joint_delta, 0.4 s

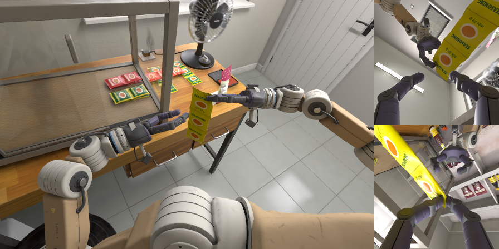R joints 82 -11 -74 58 -25 33 17, 370 265 316, -25 97 -4, -77 -17 61, 0, tips 0 3 144, 0 17 152. L joints -28 37 63 131 -53 42 16, 300 341 295, 63 -76 16, 67 43 -60, 40, tips 0 29 146, 0 -28 147. Torso joints 581. Camera -53 314 674, 65 0 -76, 17 -98 14

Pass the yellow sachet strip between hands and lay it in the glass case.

R482488496489515541477500t500507497i500469485 L500500500500500500500501t500500500
